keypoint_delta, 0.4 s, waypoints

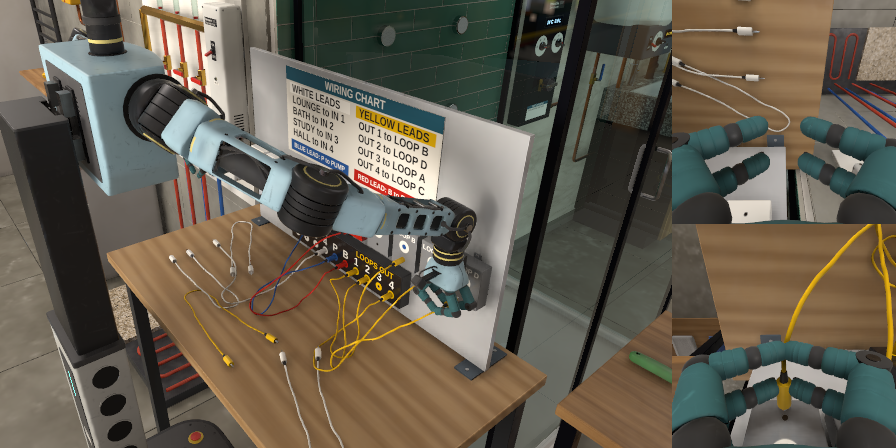R 225 703 892, 2 100 0, -63 1 78, 0, tips 19 -4 108, 19 6 108, -19 11 107, -19 -11 107. L -396 679 1510, 3 100 3, -62 0 79, 24, tips 19 20 109, 19 -20 109, -19 -20 109, -19 20 109. Base. Camera 884, 0 49 87, 100 -1 0

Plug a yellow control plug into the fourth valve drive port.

R504500503497500500497500500t500512489i500482482m500483485r500517485 L500500500502500496497500503t500500500i500499500m500500500 B500500500
